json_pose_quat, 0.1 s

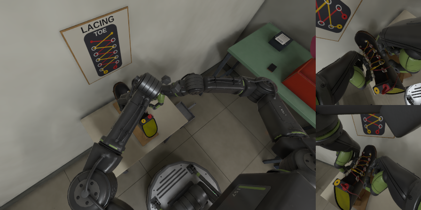R 527 -39 178, -11 66 -74, 99 10 -6, 5, tips 17 32 106, 18 62 108, 7 43 74, -10 40 66, -21 39 60. L 525 33 191, -35 22 -91, -94 -11 33, 0, tips 17 -39 106, 20 -51 108, 7 -44 65, -10 -42 58, -21 -40 53. Base. Camera 314 154 800, 27 -34 -90, -62 -78 11
{"right": {"position": [0.527, -0.039, 0.178], "rotation": [0.283, -0.634, -0.686, -0.220], "gripper": 0.005, "thumb": [0.017, 0.032, 0.106], "index": [0.018, 0.062, 0.108], "middle": [0.007, 0.043, 0.074], "ring": [-0.010, 0.040, 0.066], "little": [-0.021, 0.039, 0.060]}, "left": {"position": [0.525, 0.033, 0.191], "rotation": [0.039, 0.716, -0.665, -0.208], "gripper": 0.000, "thumb": [0.017, -0.039, 0.106], "index": [0.020, -0.051, 0.108], "middle": [0.007, -0.044, 0.065], "ring": [-0.010, -0.042, 0.058], "little": [-0.021, -0.040, 0.053]}, "base": [0.000, 0.000, 0.000]}

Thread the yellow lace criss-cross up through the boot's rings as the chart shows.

{"right": {"position": [0.526, -0.039, 0.178], "gripper": 0.006, "middle": [0.007, 0.043, 0.073], "ring": [-0.010, 0.040, 0.065]}, "left": {"position": [0.525, 0.040, 0.194], "rotation": [0.039, 0.714, -0.667, -0.210], "thumb": [0.018, -0.042, 0.105], "index": [0.020, -0.047, 0.105], "little": [-0.021, -0.041, 0.053]}}
